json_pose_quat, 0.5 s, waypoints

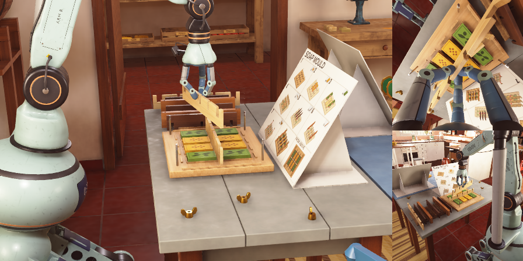R 379 29 167, -2 0 -100, 97 24 -2, 3, tips 0 -13 146, 6 5 144, -6 5 144. Base. Camera 209 -1676 622, 9 95 -31, 99 -10 -3
{"arm": {"position": [0.379, 0.029, 0.167], "rotation": [0.005, -0.618, -0.786, 0.006], "gripper": 0.003, "thumb": [0.000, -0.013, 0.146], "index": [0.006, 0.005, 0.144], "middle": [-0.006, 0.005, 0.144]}, "base": [0.000, 0.000, 0.000]}

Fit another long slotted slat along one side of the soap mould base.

{"arm": {"position": [0.321, 0.012, 0.100], "rotation": [0.003, -0.704, -0.710, 0.013], "gripper": 0.005, "thumb": [-0.001, 0.009, 0.132], "index": [-0.003, -0.010, 0.135], "middle": [0.004, -0.011, 0.134]}}
